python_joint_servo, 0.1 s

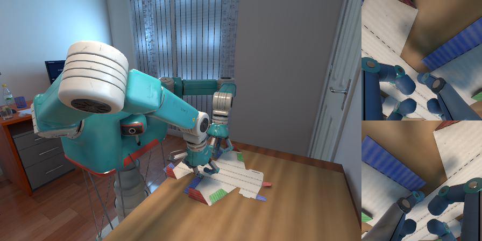R joints 116 40 -108 111 110 -43 -7, 399 -27 829, 0 26 -97, 1 97 26, 10, tips 0 -4 126, 19 0 91, 0 19 91, -19 0 91. L joints 81 54 -70 118 92 -74 -10, 401 109 833, -1 -26 -97, 1 97 -26, 6, tips 0 0 124, 19 0 91, 0 -19 91, -19 0 91. Torso joints 317. Base. Camera 615 -522 1220, -48 81 -34, 87 50 -3
right.servo_j([2.031, 0.690, -1.883, 1.931, 1.921, -0.747, -0.123])
right.gripper.move(0.010)
right.move_thumb(0.000, -0.004, 0.126)
right.move_index(0.019, 0.000, 0.091)
right.move_middle(0.000, 0.019, 0.091)
right.move_ring(-0.019, 0.000, 0.091)
left.servo_j([1.422, 0.941, -1.213, 2.058, 1.604, -1.296, -0.179])
left.gripper.move(0.006)
left.move_thumb(0.000, 0.000, 0.124)
left.move_index(0.019, 0.000, 0.091)
left.move_middle(0.000, -0.019, 0.091)
left.move_ring(-0.019, 0.000, 0.091)
torso.move(0.317)
base.move(0.000, 0.000, 0.000)

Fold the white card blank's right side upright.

right.servo_j([2.034, 0.687, -1.884, 1.931, 1.920, -0.749, -0.119])
right.gripper.move(0.006)
right.move_thumb(0.000, 0.000, 0.124)
right.move_index(0.020, 0.000, 0.091)
right.move_middle(0.000, 0.020, 0.091)
right.move_ring(-0.020, 0.000, 0.091)
left.servo_j([1.420, 0.938, -1.212, 2.052, 1.610, -1.295, -0.188])
left.move_thumb(0.000, 0.000, 0.123)
